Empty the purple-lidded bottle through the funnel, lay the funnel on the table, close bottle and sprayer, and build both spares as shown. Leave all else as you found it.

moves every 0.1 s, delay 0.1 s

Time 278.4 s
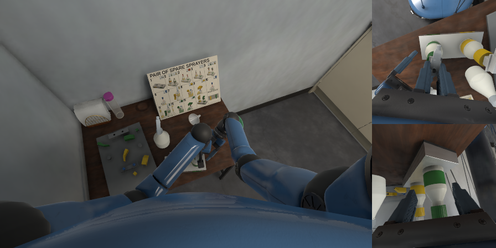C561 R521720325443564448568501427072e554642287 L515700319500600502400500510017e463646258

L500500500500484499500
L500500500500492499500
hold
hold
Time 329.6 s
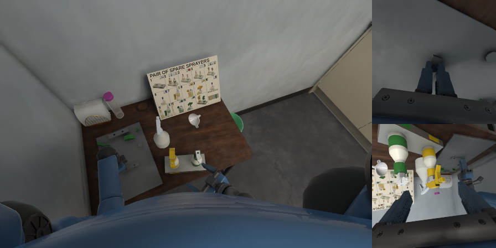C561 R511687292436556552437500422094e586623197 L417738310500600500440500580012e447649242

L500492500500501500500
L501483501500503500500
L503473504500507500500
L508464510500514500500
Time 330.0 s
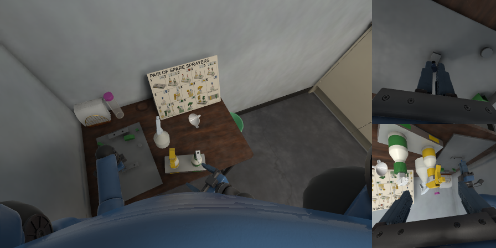C561 R511687292436556552437500422094e586623197 L418733310500600500443500582012e447649240

L514458516500520500500
L523456522500527500500
L531457526500532500500
L538461527499534500500
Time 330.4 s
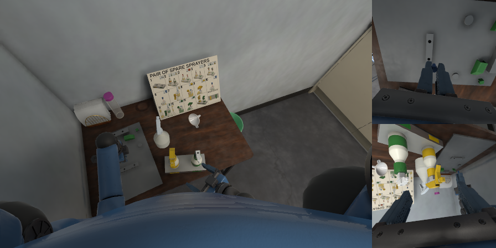C561 R511687292436556552437500423094e586623197 L426715318499600501474499596012e447649240

L544465526499535499500
L550470522500535499500
L554474517500535499500
L557478512499534499500
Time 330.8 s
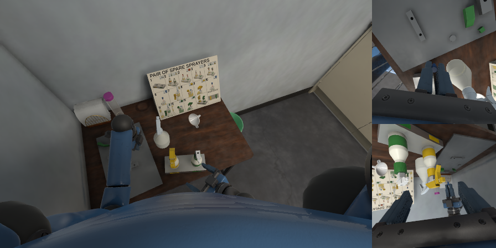C561 R511687292436556552437500423094e586623197 L445700328499600501525500597012e447649247

L559480508500532499500
L560483502500531500500
L561486498500530500500
L562488494500529499500
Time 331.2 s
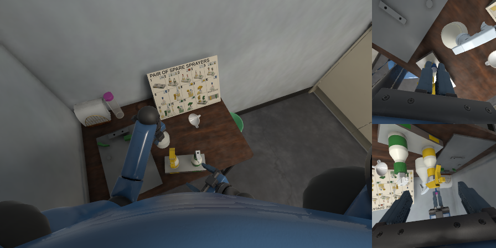C561 R511687292436556552437500423094e586623197 L471692331499600501568500574012e450648254

L561491489499528499500
L561493486499526499500
L559496483500525499500
L553499482500523500500
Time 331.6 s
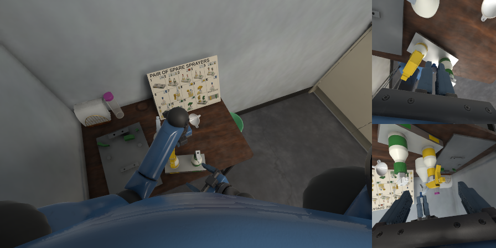C561 R511687292436556552437500423094e586623197 L497688326500600500591500541012e457647258

L544501483500520500500
L531502487499514499500
L518502492499509499500
L509501496500505499500
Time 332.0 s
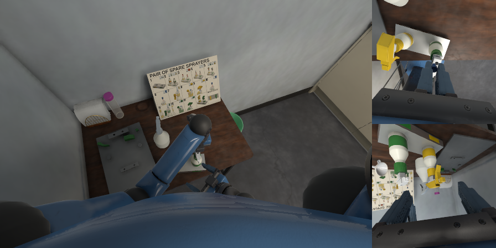C561 R511687292436556552437500423094e586623197 L514689320499600500599501516012e463646260

hold
hold
hold
hold
